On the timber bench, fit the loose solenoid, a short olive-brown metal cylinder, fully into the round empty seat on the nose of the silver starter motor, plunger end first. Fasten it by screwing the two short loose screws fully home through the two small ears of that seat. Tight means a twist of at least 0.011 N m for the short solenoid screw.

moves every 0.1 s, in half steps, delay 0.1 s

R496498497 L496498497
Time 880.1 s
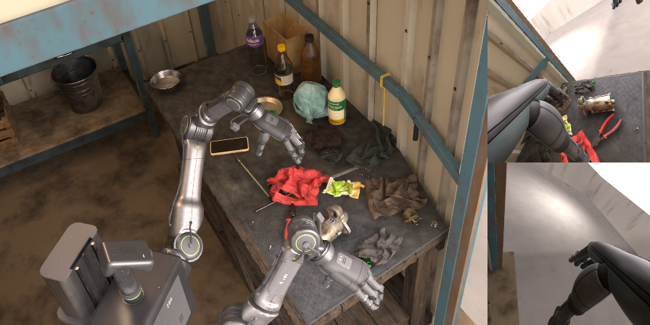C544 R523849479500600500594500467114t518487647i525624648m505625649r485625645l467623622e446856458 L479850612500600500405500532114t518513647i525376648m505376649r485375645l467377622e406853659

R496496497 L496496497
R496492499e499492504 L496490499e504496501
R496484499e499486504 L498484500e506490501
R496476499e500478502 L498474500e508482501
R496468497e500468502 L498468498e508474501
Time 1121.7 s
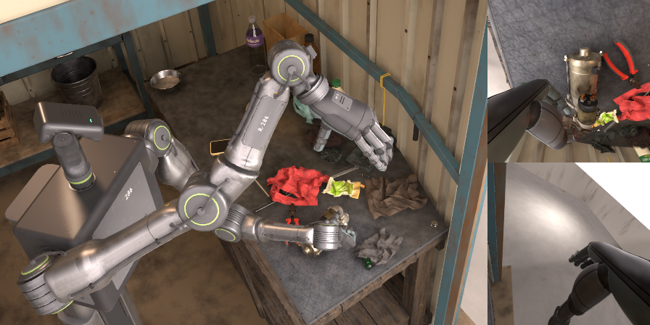C544 R524722479500600500594500467114t518487647i525624648m505625649r485625645l467623622e446729459 L526902582528518594487403522018t518469648i518419649m507448588r488452578l474453571e436878569

L481476517
L481492517
L488506510
L496516501
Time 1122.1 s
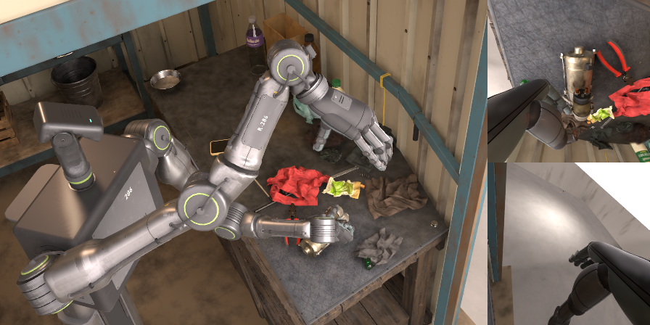C544 R523722479500600500594500467114t518487647i525624648m505625649r485625645l467623622e446729459 L523899585528518594487403522018t518469648i518419649m507448588r488452578l474453571e434879571

L503518492
L508518487
L506518489
L503518494i499494501
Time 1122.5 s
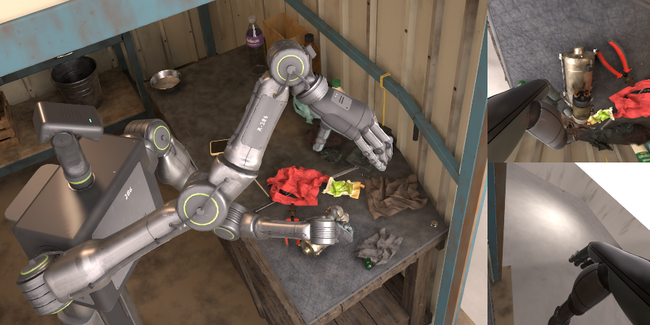C544 R523722479500600500594500467114t518487647i525624648m505625649r485625645l467623622e446729459 L524901584528518594487403522016t518469648i518423648m507448588r488452578l474453571e435878570

L496520501i499494501
L489518506
L484516510
L486514510i500500501
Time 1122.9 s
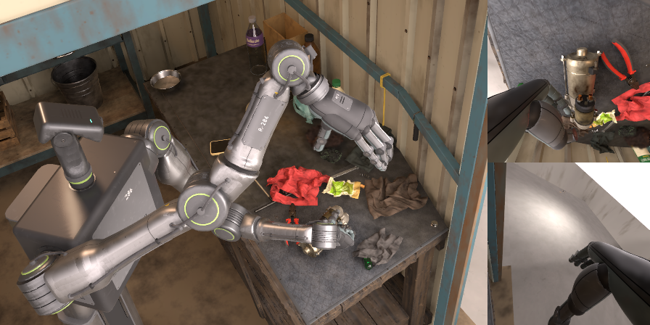C544 R524722479500600500594500467114t518487647i525624648m505625649r485625645l467623622e446729459 L524905585528518594487403522018t518469648i518418649m507448588r488452578l474453571e433879570

L493510503i500501500
L503506494i500502500
L513492484i500502499
L515478478
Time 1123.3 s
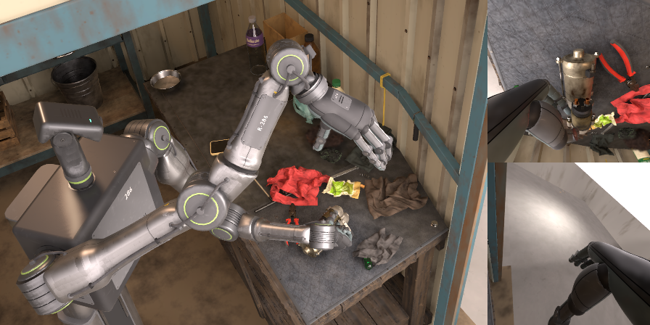C544 R523722479500600500594500467114t518487647i525624648m505625649r485625645l467623622e446729459 L523907585528518594487403522018t518469648i518418650m507448588r488452578l474453571e433879570

L513464482
L506456489
L496454501
L486462512
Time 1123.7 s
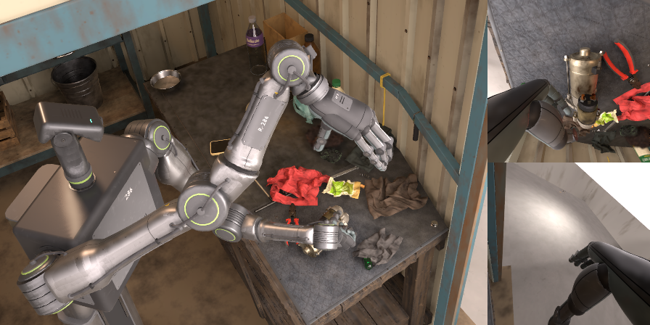C544 R524722479500600500594500467114t518487647i525624648m505625649r485625645l467623622e446729459 L526902583528518594487403522018t518469648i518419649m507448588r488452578l474453571e436878569

L481476517
L481492519
L488506510
L498514502
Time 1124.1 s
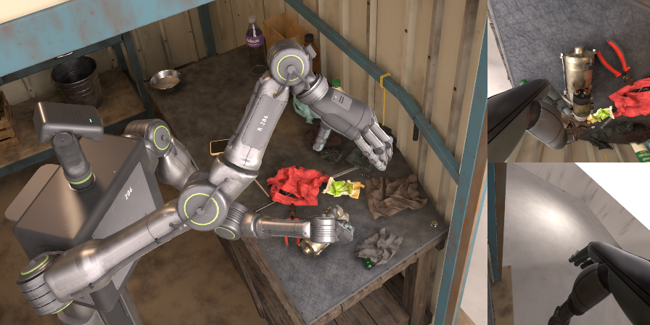C544 R523722479500600500594500467114t518487647i525624648m505625649r485625645l467623622e446729459 L523899585528518594487403522018t518469648i518419649m507448588r488452578l474453571e434879571

L505518491
L508516487
L506518489i499496501
L501518494i499495501
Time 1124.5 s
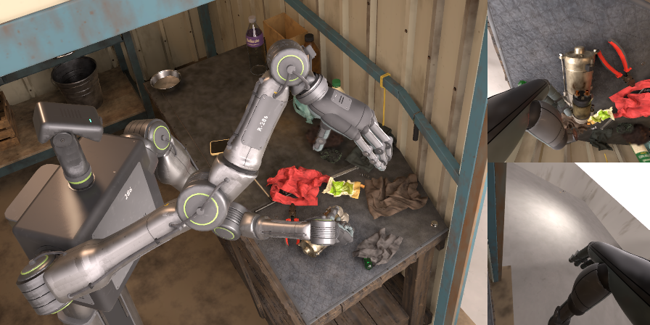C544 R523722479500600500594500467114t518487647i525624648m505625649r485625645l467623622e446729459 L524901584528518594487403522016t518469648i518423648m507448588r488452578l474453571e435878570

L496520501
L489518506i500496501
L486516510
L486514510i500499500
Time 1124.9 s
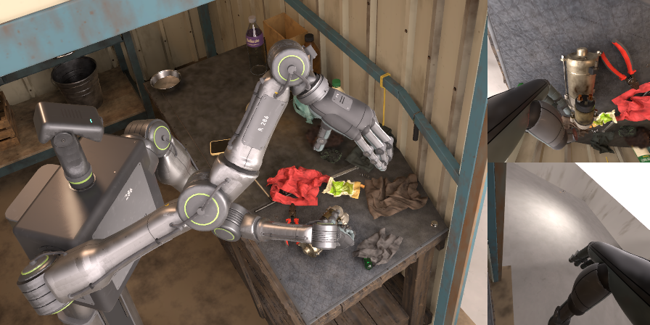C544 R524722479500600500594500467114t518487647i525624648m505625649r485625645l467623622e446729459 L524905585528518594487403522019t518469648i518418650m507448588r488452578l474453571e433879570

L493510503i500502499
L503506494
L511492483
L515478480
